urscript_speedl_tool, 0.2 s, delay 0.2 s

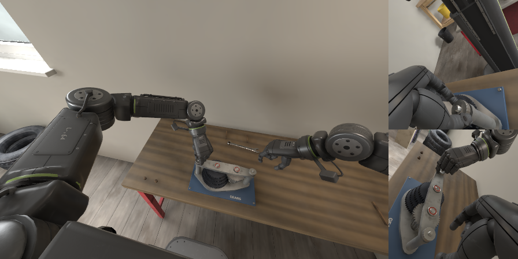R 250 408 230, 0 100 0, -82 0 57, 23, tips 12 15 104, 13 64 106, 5 37 63, -8 34 55, -18 33 50. L 20 478 287, 0 100 0, -36 0 93, 10, tips 19 -23 105, 13 -54 105, 6 -38 53, -8 -36 47, -18 -35 43. Base. Camera 1426, 0 72 69, 100 0 0

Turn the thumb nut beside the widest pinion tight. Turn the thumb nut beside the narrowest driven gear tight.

speedl(in_tool([0.000, 0.000, 0.000, 0.00, 0.00, 0.00]), a=5) # right
rq_move(181) # right
set_thumb([0.000, 0.000, 0.000]) # right
set_index([0.000, 0.000, 0.000]) # right
set_middle([0.000, 0.000, 0.000]) # right
set_ring([0.000, 0.000, 0.000]) # right
set_little([0.000, 0.000, 0.000]) # right
speedl(in_tool([0.000, 0.000, 0.000, 0.00, 0.00, 0.00]), a=5) # left
rq_move(212) # left
set_thumb([-0.003, 0.008, 0.001]) # left
set_index([0.000, -0.005, 0.001]) # left
set_middle([0.000, 0.000, 0.000]) # left
set_ring([0.000, 0.000, 0.000]) # left
set_little([0.000, 0.000, 0.000]) # left
set_base([0.000, 0.000, 0.00])
